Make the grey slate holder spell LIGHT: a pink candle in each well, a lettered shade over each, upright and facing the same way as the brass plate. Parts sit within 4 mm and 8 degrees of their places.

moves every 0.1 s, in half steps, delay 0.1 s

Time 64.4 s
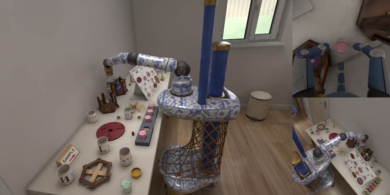C528 R414648579500600499406500467069t500458646i537521646m463521646e475568529

hold
R498510500t500502500i498499500m502499500
R498520500t500503500i496498500m504498500
R498530502500498500500t500502500i499499500m502499500
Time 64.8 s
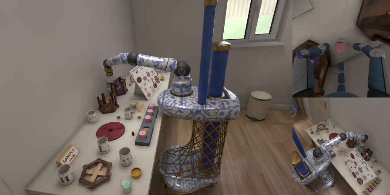C528 R414650579500600500406500467066t500459646i535521646m465520646e475569529

R498536502t500503500i497498500m503498500
R500532500t500501500i500500501m500501500
R500524500
Rt500499500i501500500m499501500
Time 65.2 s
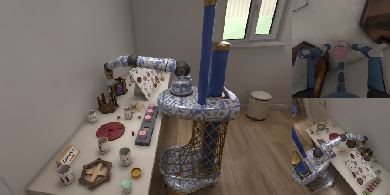C528 R413657579500600500406500466063t500461646i534520647m466520646e475573530

R500504500
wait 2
Rt500503500i497499500m502498500
Rt500505500i496498500m504497500
Ri496498500
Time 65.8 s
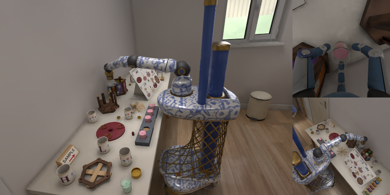C528 R413658579500600500406500466061t500461646i533519647m466520646e475574531

Rt500505500i496497500m504498500
Rt500505500i496497500m504498500
Ri496498500m504498500
Rt500505500i496498500m504498500
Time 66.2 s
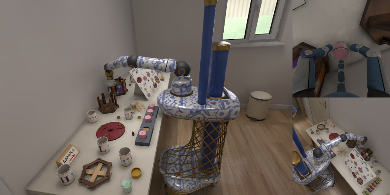C528 R413658579500600500406500466050t500468646i529516647m471517646e475574531

Rt500499500i496498500m504498500
Rt500499500i496498500m504498500
Ri501500500m504498500
Ri501500500m501499500
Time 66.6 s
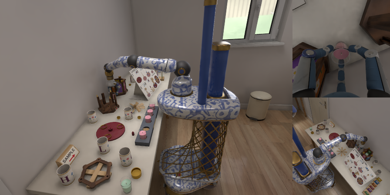C528 R413658579500600500406500466044t500468647i525515647m475515647e475574530

Rt500504499i495497498m504498498
Rt500507498i490495497m507496497
Rt500510497i487493495m510494495
R502496500m510494496
